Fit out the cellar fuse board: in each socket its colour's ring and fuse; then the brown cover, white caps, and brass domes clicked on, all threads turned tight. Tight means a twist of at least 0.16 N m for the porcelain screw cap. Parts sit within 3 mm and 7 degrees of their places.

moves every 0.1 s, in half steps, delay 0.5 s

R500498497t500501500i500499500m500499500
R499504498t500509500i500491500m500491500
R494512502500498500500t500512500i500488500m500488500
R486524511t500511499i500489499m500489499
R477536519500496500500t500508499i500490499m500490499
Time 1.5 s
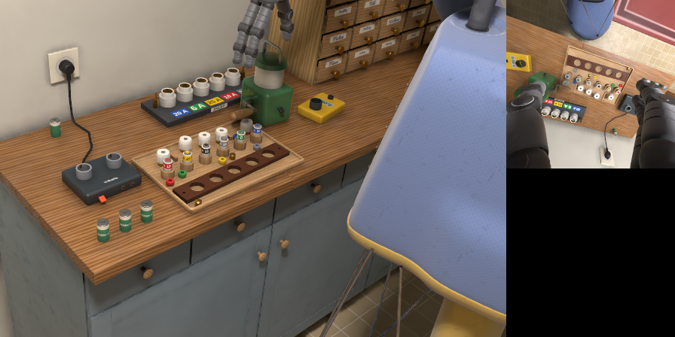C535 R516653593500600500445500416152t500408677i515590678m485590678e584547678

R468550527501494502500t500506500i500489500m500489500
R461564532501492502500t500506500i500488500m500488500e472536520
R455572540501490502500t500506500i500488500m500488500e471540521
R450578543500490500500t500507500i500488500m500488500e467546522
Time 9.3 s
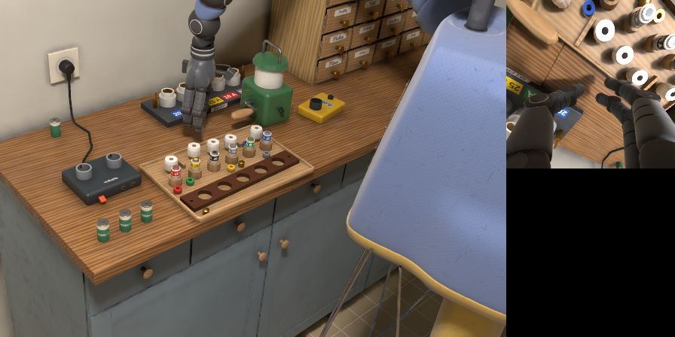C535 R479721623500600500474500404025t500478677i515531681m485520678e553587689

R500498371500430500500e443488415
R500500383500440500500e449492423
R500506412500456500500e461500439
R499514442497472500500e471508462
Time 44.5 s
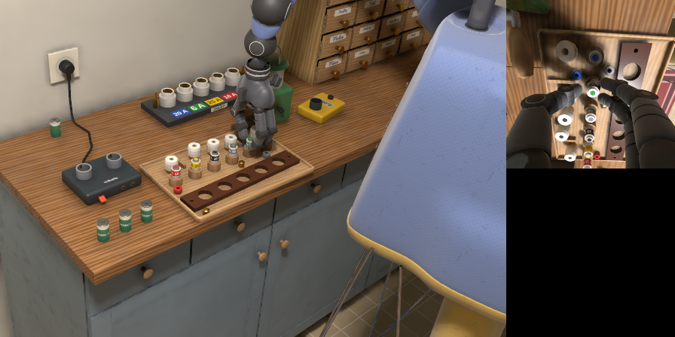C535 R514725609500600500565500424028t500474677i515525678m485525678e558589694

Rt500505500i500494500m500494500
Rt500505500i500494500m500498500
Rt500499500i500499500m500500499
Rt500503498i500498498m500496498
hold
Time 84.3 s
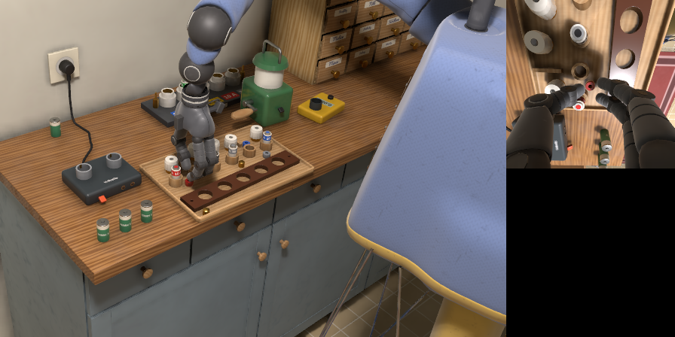C535 R479726571500600500563500422020t500478676i515520678m485520678e525594659

hold
R500500497
hold
hold
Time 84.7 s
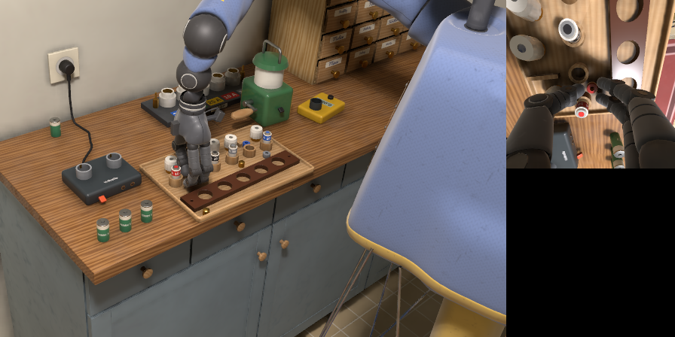C535 R478731571500600500553500415020t500478676i515520678m485520678e523600659

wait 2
Rt500504500i500495500m500496500
hold
R500500497t500505500i500495500m500495500
Rt500505500i500495500m500495500
Rt500505500i500495500m500495500
Rt500503500i500494500m500495500
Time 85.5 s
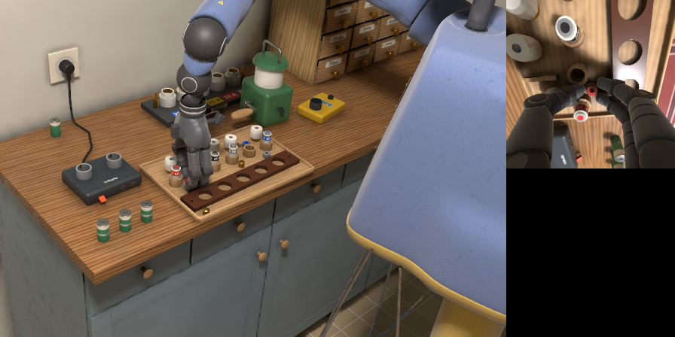C535 R478732571500600500553500415019t500478676i515520678m485520678e523600659

R502502496500500500500t500503498i500498499m500499499
Rt500506497i500497498m500498498
hold
hold
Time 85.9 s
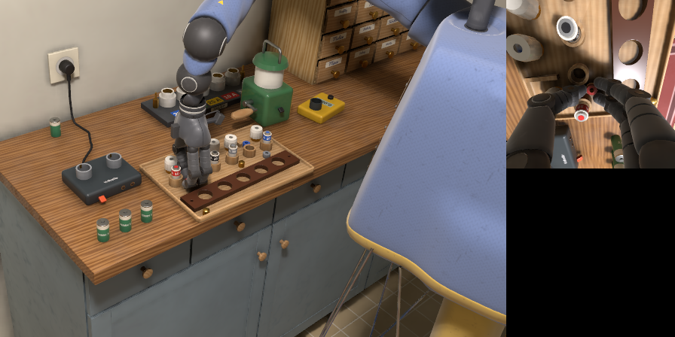C535 R478732571500600500553500415011t500482677i515514678m485515678e523600659

Rm500498500
hold
hold
hold
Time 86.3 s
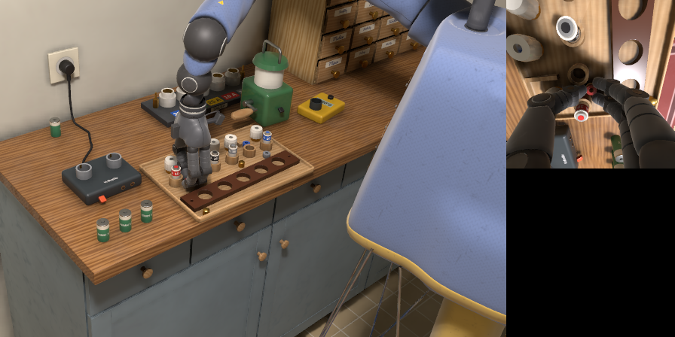C535 R478732571500600500553500415008t500482677i515513678m485513677e523600659

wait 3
Rt500505499i500498499m500499500
R500498497
Rt500504499
hold
R502496496
R502494496
R502492499
R502490499m500498499
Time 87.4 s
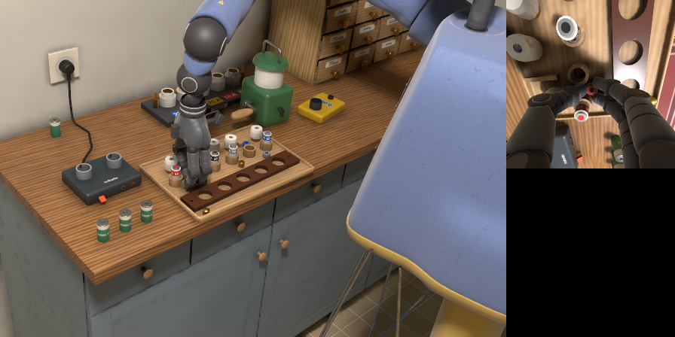C535 R478732571500600500553500415008t500483677i515513678m485514678e523600659

R500488497
R500488497
hold
R502496499
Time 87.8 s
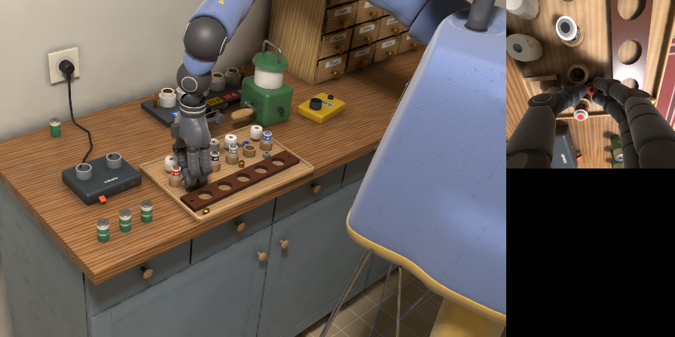C535 R478732571500600500553500415008t500483677i515513678m485514678e523600659

hold
hold
R500482497e504486499
R500464497
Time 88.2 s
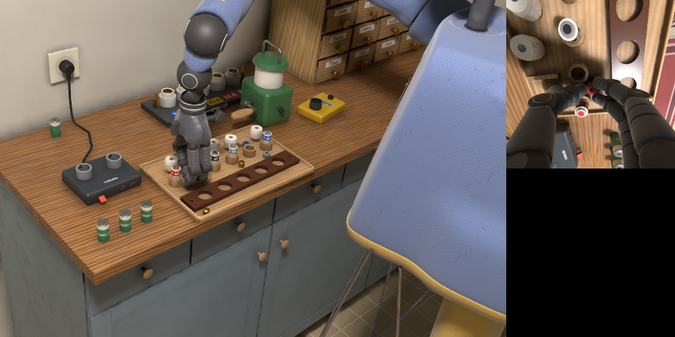C535 R478730571500600500553500415008t500483677i515513678m485514678e523599659

R502436499t500503499
R503418503
R504420520
R506442545500498500500e542462533
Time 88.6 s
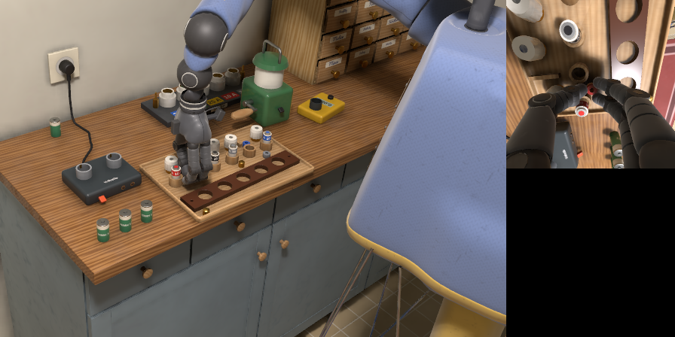C535 R478729571500600500553500415008t500483677i515513678m485514678e524598659

R506468580500496500500
R509488606502494499500
R512498622502494499500
R513498626500492500500e572500581
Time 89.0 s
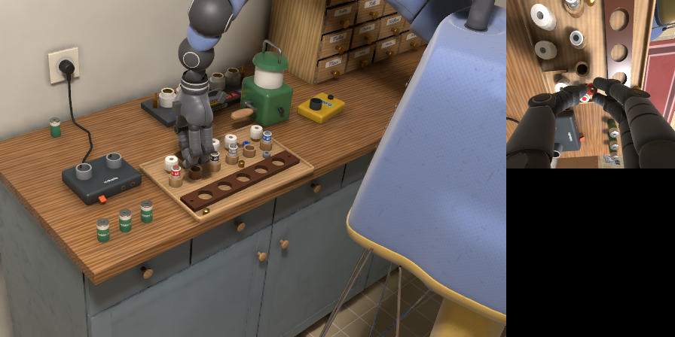C535 R478716572499600500553500415008t500483677i515513678m485514678e527591660

R512496628500490500500e576496577
R512496628502488499500e573498570
R513498626502486499500e572502565
R512498628503486500500e572506563
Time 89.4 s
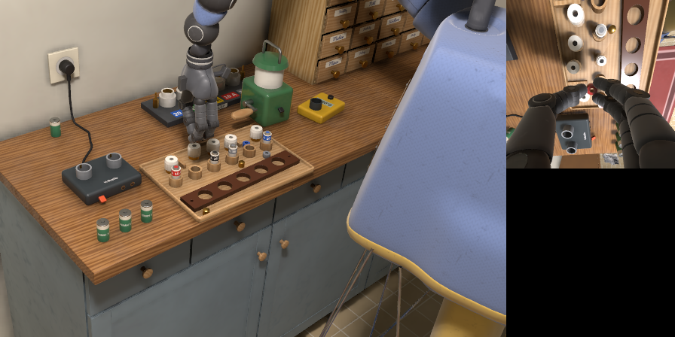C535 R480711590500600500556500417008t500483677i515513678m485514678e538585671

R512498628501486502500e573504557
R512498628501486502500e573502551
R512496628503486500500e567504544
R513498626502488499500e561508540
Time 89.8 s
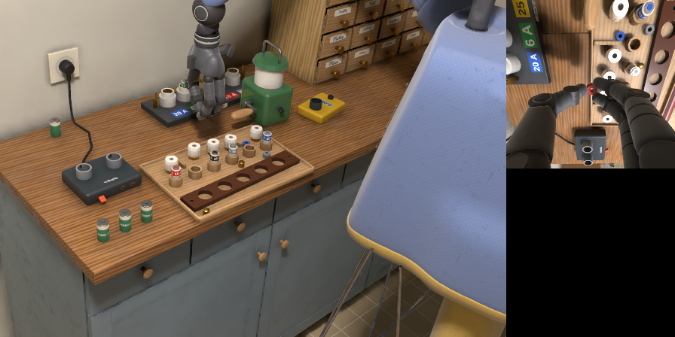C535 R482710621500600499563499423008t500483677i515513678m485514678e557585691

R513496626502490499500e559508537
R513496626503492500500e556508534
R511496620503492500500e550510529
R510498610503494500500e540510524
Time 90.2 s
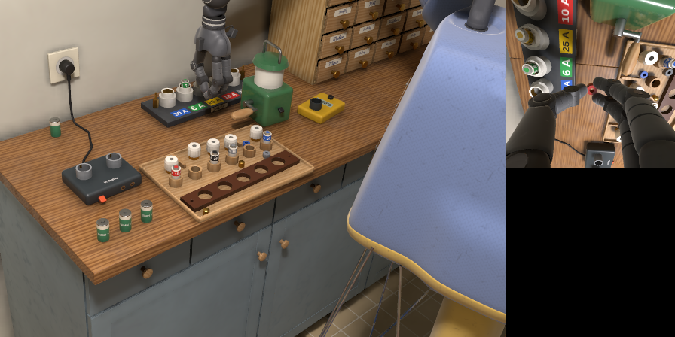C535 R484711646499600499570500429008t500483677i515513678m485514678e569585700

R507504585503496500500e527512517
R506512555e513514513
R502518524e501516507
R499518506e494514505
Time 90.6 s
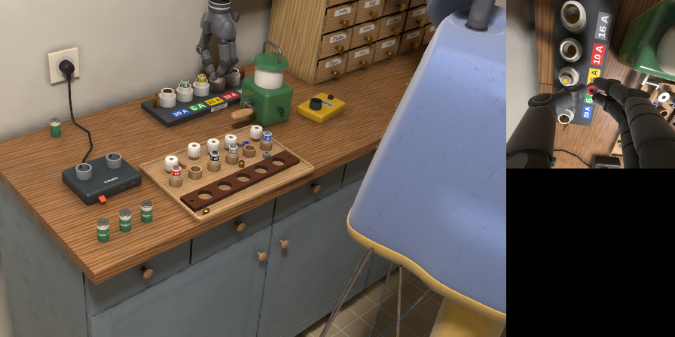C535 R487710676500600499576499435008t500483677i515513678m485514678e585587709

R500514497e495512504
R500506497
R502502496
hold
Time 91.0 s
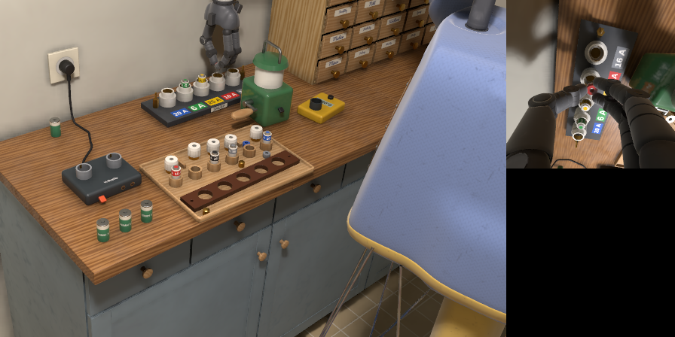C535 R488713689500600500577500436008t500483677i515513678m485514678e589588712

hold
hold
hold
R499504496
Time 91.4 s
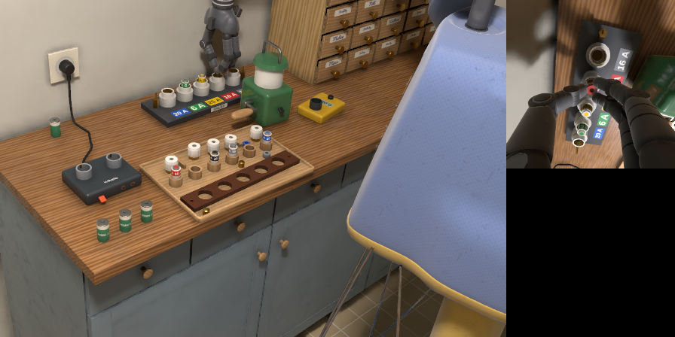C535 R488716690500600500577500436008t500483677i515513678m485514678e589590712

R499510496
R499510496
R500506497
hold
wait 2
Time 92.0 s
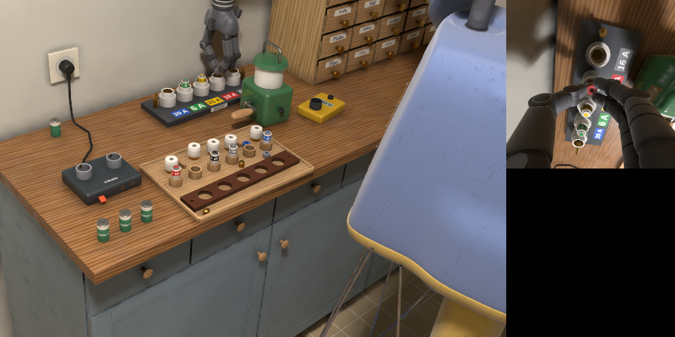C535 R488717689500600500577500436008t500483677i515513678m485514678e588590712

Rt500501500i500499500m500499500
Rt500499500i500499500m500499500
Rt500499500i500502500m500502500
Rt500497500i500503500m500503500
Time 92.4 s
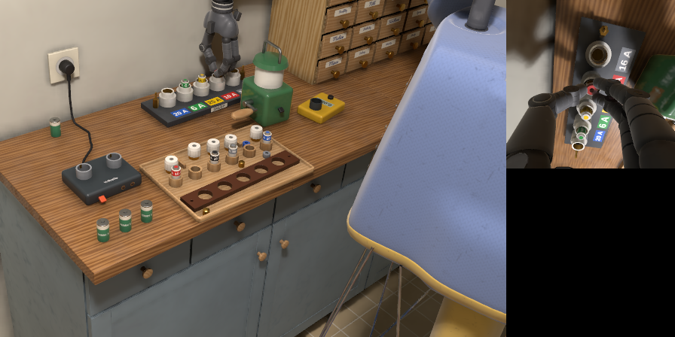C535 R488718689500600500577500436008t500483677i515513678m485514678e588591713

Rt500496500i500505500m500505500
Rt500493500i500509500m500509500
Rt500489500i500513500m500513500
Rt500492499
hold
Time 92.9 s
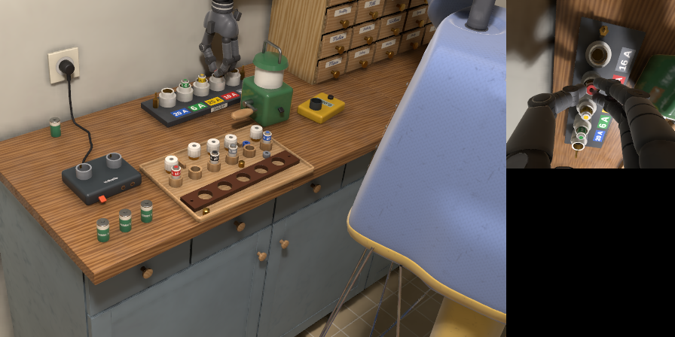C535 R488718689500600500577500436011t500481677i515514678m485515678e588591713

hold
hold
hold
R500488497
